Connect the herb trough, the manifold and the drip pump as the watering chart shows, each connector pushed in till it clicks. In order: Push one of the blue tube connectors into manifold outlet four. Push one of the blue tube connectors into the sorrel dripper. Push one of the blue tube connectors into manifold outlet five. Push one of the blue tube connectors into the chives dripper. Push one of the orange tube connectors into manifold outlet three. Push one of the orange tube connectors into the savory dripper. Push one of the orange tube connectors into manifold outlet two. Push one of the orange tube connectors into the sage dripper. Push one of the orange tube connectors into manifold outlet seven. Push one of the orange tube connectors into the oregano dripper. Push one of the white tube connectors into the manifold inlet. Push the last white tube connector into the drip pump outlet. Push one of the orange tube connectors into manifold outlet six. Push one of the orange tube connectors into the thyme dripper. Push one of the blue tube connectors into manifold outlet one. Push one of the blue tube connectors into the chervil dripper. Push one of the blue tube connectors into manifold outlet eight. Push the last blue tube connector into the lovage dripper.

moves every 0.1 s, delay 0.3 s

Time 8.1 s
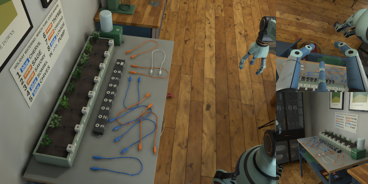C551 R649729487500600501452501412062t500472652i538522652m462522652e643644403

Rt500522482i488493496m512493496
Rt500518483
R499494499t500515485
R496484498500499500500t500511484
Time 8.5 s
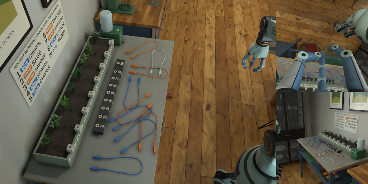C551 R649729487500600501452501412018t500505635i520512649m480512649e643644403

R482486490502495501500t500506492
R463497479504489502500t500502496
R451508472505486503500t500500497
R448514470505485503500
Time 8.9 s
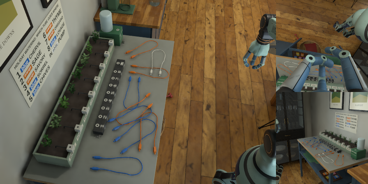C551 R647725486500600501454501411023t500524614i515509647m485509647e642643402

R449517470505484503500t500500497
R449517471505485503500t500500497
R449517471504485504500t500500496
R448517471504485504500t500500496
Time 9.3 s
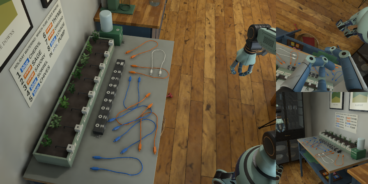C551 R626729474496600508473507404023t500525610i515509647m485509647e641641389

R449516471505485504500
R450517471505485504500
R450517471504485504500t500501501
R448517471504485504500
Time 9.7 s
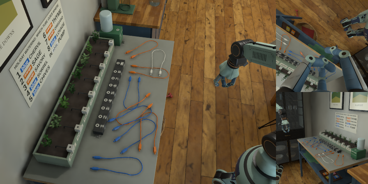C551 R604736462490598514495513401023t500525606i515509647m485509647e643640381

R448517471505484504500t500501502
R448517471505484504500t500500502
R449518471504485504500t500500502
R448518471504485504500t500500502
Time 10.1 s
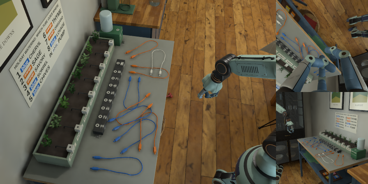C551 R582743449482597518517521404024t500526606i515509647m485509647e644640382

R448518471505485504500
R449517471505485504500
R448517471504484504500
R448518471504484504500
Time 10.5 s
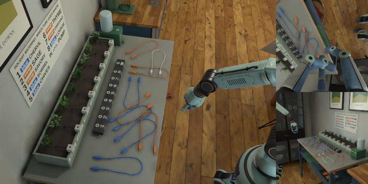C551 R559751437474594520537529412024t500526609i515509647m485509647e638641387

R448518471505485504500
R448518471505485504500
R448518471505485503500
R448519471505484503500
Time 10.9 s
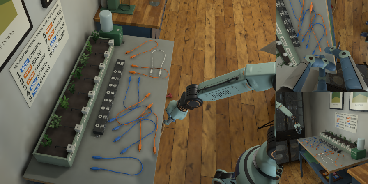C551 R537758424465592520554537425024t500526609i515509647m485509647e624645391

R448518472504484504500
R448518472504485504500
R449518472505485504500
R448518472505485504500
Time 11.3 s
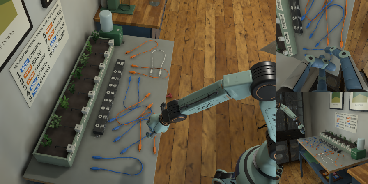C551 R514765411457589518568544442024t500526609i515509647m485509647e608652391

R448518472505485504500
R448518473505484504500
R448518473505484504500
R448519473505485504500
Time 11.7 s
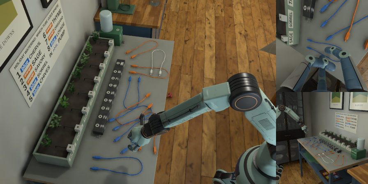C551 R491773399450586514577551462024t500526609i515509647m485509647e592663388

R452525476504487503500
R457533479503488503500
R469533487503492503500
R485528495501496502500
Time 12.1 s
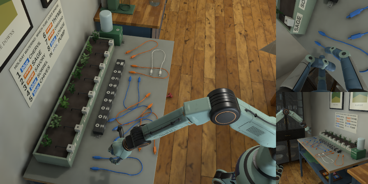C551 R469780386444582508581556484024t500526609i515509647m485509647e577678384

R495518500
hold
R500502501
hold
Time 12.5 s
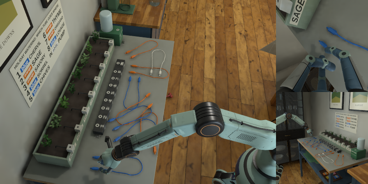C551 R458793381442581504581558494024t500526609i515509647m485509647e568694381

hold
R499502500
R498503500
R496504500500501499500
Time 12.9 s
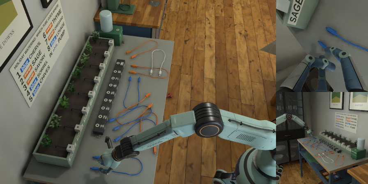C551 R458794382441581504581559493024t500526609i515509647m485509647e567695381

R496504500
R496505500
R496504501
R497504501500500499500
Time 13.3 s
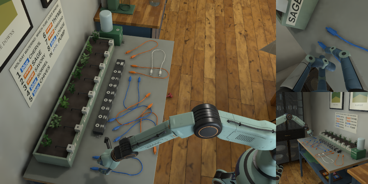C551 R457795382442581505581558493024t500526609i515509647m485509647e566697381

R497504500
R496504500
R496505500500501499500
R496505500
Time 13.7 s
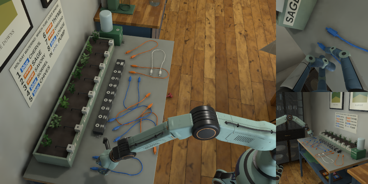C551 R456797382443582505582557493024t500526609i515509647m485509647e565700381

R496504500
R496504501
R496505501500501499500
R496504500
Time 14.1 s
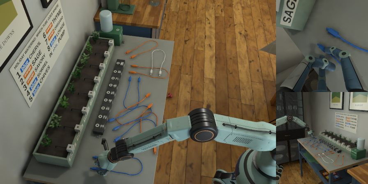C551 R454799382444582505582557492024t500526609i515509647m485509647e564703381

R496504500
R497504500
R497504501500500499500
R498503500
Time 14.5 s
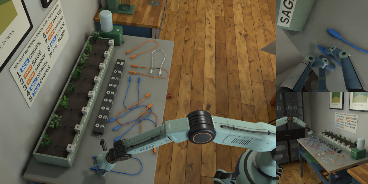C551 R452801382445583506583556491024t500526609i515509647m485509647e563707381

R499504500
R500504500
R500504500
R500500500i500501500
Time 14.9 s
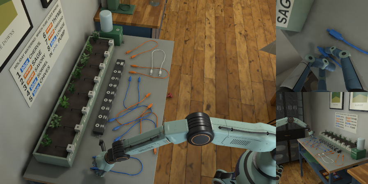C551 R451803382445584506583555491024t500526609i515509647m485509647e562709381

Ri500503500m500502500
Rm500503500
Ri500503500m500501500
hold
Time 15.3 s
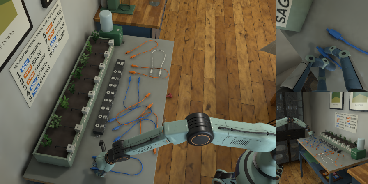C551 R451803382445583506583555491024t500526609i515508647m485508647e562710381

hold
Rt500501497i491495498m509495498
Ri487492493m514492493
Rm513493493
Ri489497494m510497494
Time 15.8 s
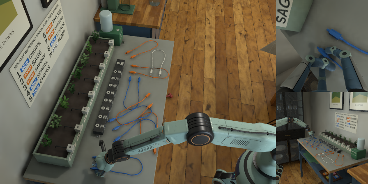C551 R451803382445583506583555491025t500526609i515509646m485509646e562710381

Ri491501496m509500496
Rm509501496
Rm509501496
hold
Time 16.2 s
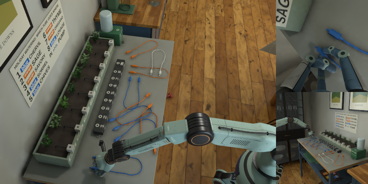C551 R451803382445584506583555491019t500527606i513504645m488503645e562710381

hold
Rt500500497i486494492m514494492
hold
Rm514495492
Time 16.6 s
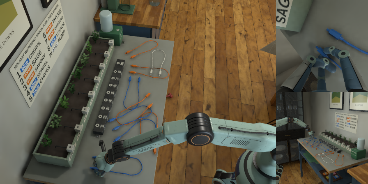C551 R451803382445583506583555491020t500527606i513506645m487505645e562710381

Ri487498493m514498493
Rt500500501i487499494m513500494
Rt500500502
Rt500500502i488499494
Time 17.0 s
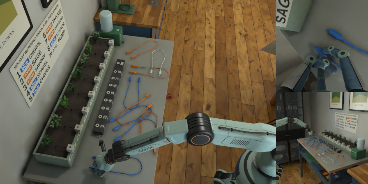C551 R451803382445583506583555491019t500527603i512503644m488502644e562710381

hold
hold
hold
hold
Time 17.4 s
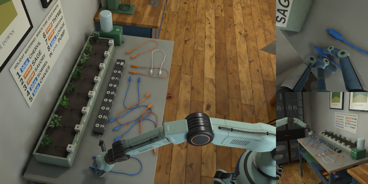C551 R451803382445583506583555491019t500527605i513503644m488502644e562710381

R500487500500500501500t500499497
R501472500500500502500t500499498
R507454500499501502500
R512441501498502502500
R517435501498502503500t500500501
R520436501497502503500t500501502
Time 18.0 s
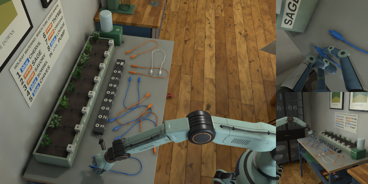C551 R451797382444583506582556491018t500527603i513503644m488502644e563705381

R522436501496503503500
R522438501496503503500
R522436501497503504500
R523436502497503505500
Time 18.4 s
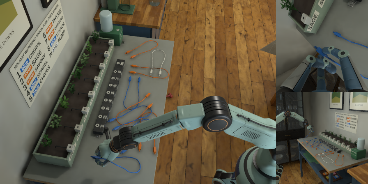C551 R458770383440580505579560487018t500527604i513503644m488502644e574683382

R523436501496503506500
R522437501496502506500
R522436501496502507500
R522438502496503508500
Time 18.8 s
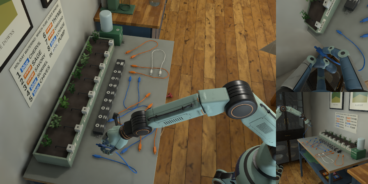C551 R468743383435576504574565480019t500528605i513503644m488502644e590664383

R523437502496503508500
R522438501496502508500
R520437502496503509500
R515440505494504510500
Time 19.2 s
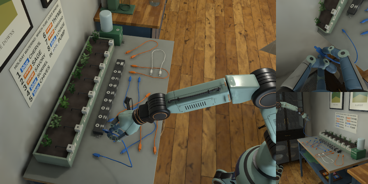C551 R477715384426568502565571473019t500528605i513503644m488502644e608651384

R494455514486508509500
R471474525479513506500
R455501532476515503500
R452522534475516500500
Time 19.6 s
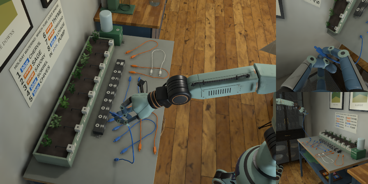C551 R486688385418557501553577465019t500528605i513503644m488502644e624645385

R463536539473517498500
R476543544471518497500
R488547547470519496500
R495547546471520496500
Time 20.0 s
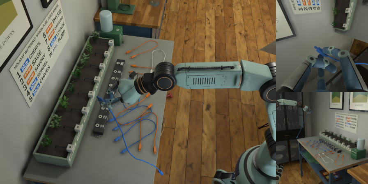C551 R470685397415553500539561431019t500528605i513503644m488502644e609651388

R498548546470520496500
R499549546470520496500
R499548546471520497500
R499547546471520498500
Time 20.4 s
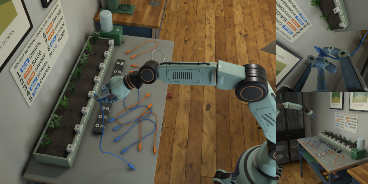C551 R463705417418558499517522404019t500527605i513503644m488502644e598659396

R499547546471521499500
R499548545471521500500
R499549546471521501500
R499548546472521502500
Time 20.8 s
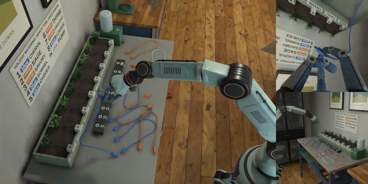C551 R463726437421561496487476404019t500528605i513503644m488502644e590669406

R500548546472521503500
R500548546472520504500
R499549546472520506500
R498550545474520507500
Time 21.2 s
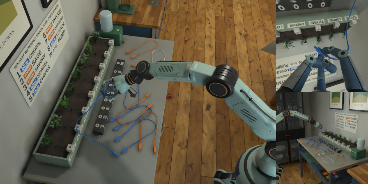C551 R462747457419558495461439432019t500528605i513503644m488502644e584683418

R495552540478517507500
R492553533482513507500
R491541520490508505500
R492528507
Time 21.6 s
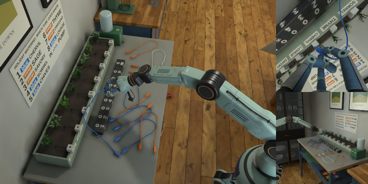C551 R461768477413550497452416476019t500528605i513503644m488502644e580704431

R495512500
R498504499501500501500
hold
hold
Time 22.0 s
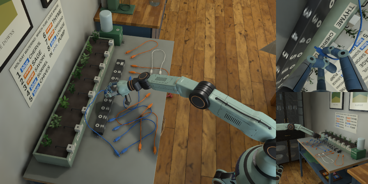C551 R458786487410544500456410498019t500528605i513503644m488502644e578728436

hold
hold
hold
hold
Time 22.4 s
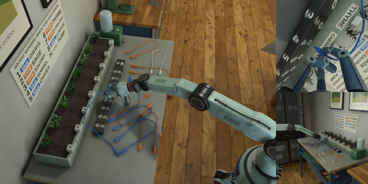C551 R458787486410543501457410498019t500527605i513503644m488502644e578729436

R500501500
R500503500499500501500
R501505500498500501500
R501506500498500501500
R501506500498500501500
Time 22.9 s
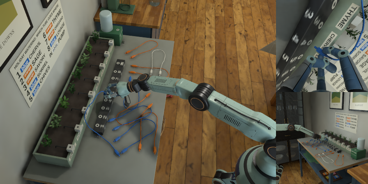C551 R458787486410543501457410498019t500528605i513503644m488502644e578730436

R501506501
R500505501499500501500
R500505500
R500505500
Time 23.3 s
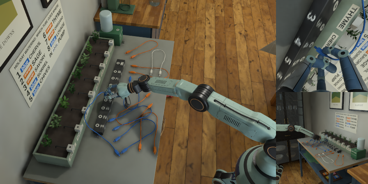C551 R458790486409542500458409500019t500528605i513503644m488502644e578732436

R500505500
R500505500
R501505500
R501505500
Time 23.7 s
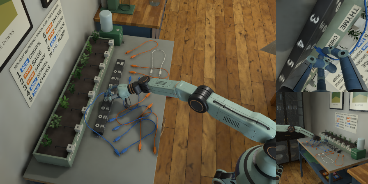C551 R458792486409541499459409501019t500528605i513503644m488502644e579735436

R501505500
R501506500
R500507500
R500507500
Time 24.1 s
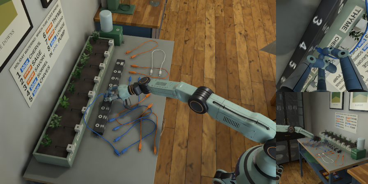C551 R458793486409541499459409501018t500528605i512504644m490504644e579736436

R499507500
R499506501
R500500500
hold
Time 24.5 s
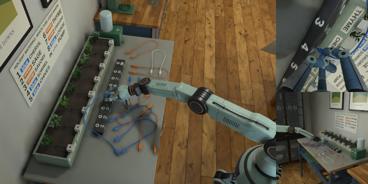C551 R458795486409541499459409501019t500527605i512505644m490506644e579738436

hold
hold
hold
hold
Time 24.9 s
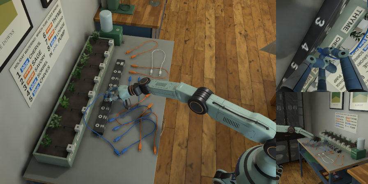C551 R458795487409541499459409501018t500528605i512504644m490505644e579738436

R501502499t500498503i506503499m494503499
hold
R500501500t500498499i506503499m494503499
Ri506504501m492504501
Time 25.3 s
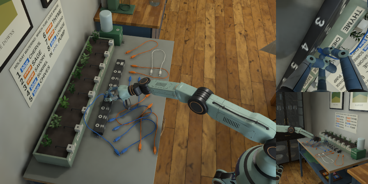C551 R458795486409541499459409501018t500527605i512504644m490506644e579738436

Ri502503503m497502503
Ri498501502m500501502
Ri497500502m502499502
Rt500500501i498500502m502499502
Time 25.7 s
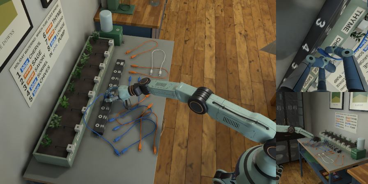C551 R458795486409541499459409501028t500525605i519508643m482510643e579737436

hold
Rt500501502
Rt500501502
Rt500501502
Rt500500503
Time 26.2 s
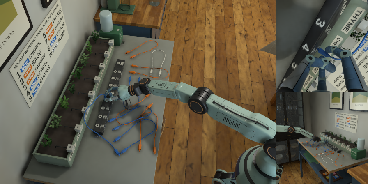C551 R458795486409541499459409501027t500526607i517509647m483509647e579737436

R499496500500500499500t500500502
R498491500
R498489500500500498500
R498491500
R498494500
hold
